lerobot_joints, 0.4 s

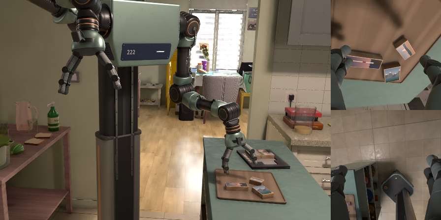R joints -1 114 135 -93 65 4, 418 -374 472, 31 -12 -94, -67 -73 -13, 126, tips 0 -75 146, 12 74 147, -12 74 147. L joints -15 7 105 -3 -77 -110, 387 301 81, 23 14 -96, 35 91 22, 114, tips 0 66 145, 12 -65 147, -12 -65 147. Torso joints 921. Base. Camera 1240 -736 619, -78 58 -23, 59 80 3
{"right_j1.pos": -0.9, "right_j2.pos": 114.0, "right_j3.pos": 135.3, "right_j4.pos": -92.6, "right_j5.pos": 65.1, "right_j6.pos": 3.8, "right_grip.pos": 100, "right_thumb_x.pos": 0.0, "right_thumb_y.pos": -74.9, "right_thumb_z.pos": 145.6, "right_index_x.pos": 11.5, "right_index_y.pos": 73.6, "right_index_z.pos": 146.7, "right_middle_x.pos": -11.5, "right_middle_y.pos": 73.6, "right_middle_z.pos": 146.7, "left_j1.pos": -15.1, "left_j2.pos": 6.5, "left_j3.pos": 105.4, "left_j4.pos": -2.6, "left_j5.pos": -77.0, "left_j6.pos": -109.5, "left_grip.pos": 90, "left_thumb_x.pos": 0.0, "left_thumb_y.pos": 66.2, "left_thumb_z.pos": 145.3, "left_index_x.pos": 11.5, "left_index_y.pos": -64.6, "left_index_z.pos": 146.7, "left_middle_x.pos": -11.5, "left_middle_y.pos": -64.8, "left_middle_z.pos": 146.9, "t1.pos": 920.6, "forward.pos": 0.0, "left.pos": 0.0, "turn_left.pos": 0.0}

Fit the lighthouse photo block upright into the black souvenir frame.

{"right_j1.pos": -0.8, "right_j2.pos": 113.8, "right_j3.pos": 135.4, "right_j4.pos": -92.6, "right_j5.pos": 65.3, "right_j6.pos": 3.8, "right_grip.pos": 100, "right_thumb_x.pos": 0.0, "right_thumb_y.pos": -74.9, "right_thumb_z.pos": 145.6, "right_index_x.pos": 11.5, "right_index_y.pos": 73.6, "right_index_z.pos": 146.8, "right_middle_x.pos": -11.5, "right_middle_y.pos": 73.6, "right_middle_z.pos": 146.8, "left_j1.pos": -2.6, "left_j2.pos": 2.2, "left_j3.pos": 92.5, "left_j4.pos": 0.5, "left_j5.pos": -87.0, "left_j6.pos": -124.5, "left_grip.pos": 90, "left_thumb_x.pos": 0.0, "left_thumb_y.pos": 66.1, "left_thumb_z.pos": 145.3, "left_index_x.pos": 11.5, "left_index_y.pos": -64.6, "left_index_z.pos": 146.5, "left_middle_x.pos": -11.5, "left_middle_y.pos": -65.1, "left_middle_z.pos": 146.8, "t1.pos": 920.6, "forward.pos": -0.2, "left.pos": 0.1, "turn_left.pos": 0.0}
